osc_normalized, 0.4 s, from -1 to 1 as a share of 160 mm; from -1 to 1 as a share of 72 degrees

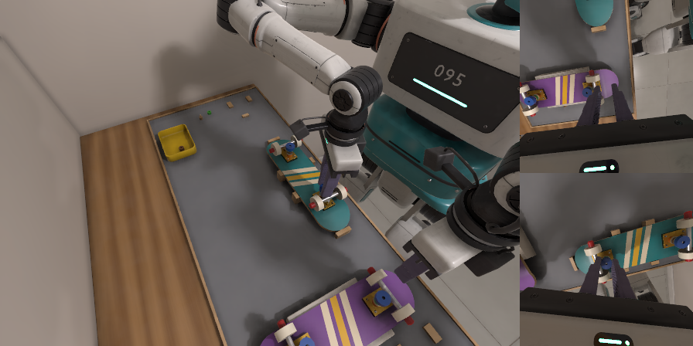R 310 -57 90, 0 0 -100, -54 -84 0, 23. L 343 172 143, 0 -1 -100, -99 15 0, 23. Base. Camera 621 144 588, -33 -51 -79, -82 57 -2

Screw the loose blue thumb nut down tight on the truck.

[0.000, 0.000, 0.000, 0.000, 0.000, -0.679, 1.00, 0.000, 0.000, 0.000, 0.000, 0.000, 0.000, 0.64, 0.000, 0.000, 0.000]
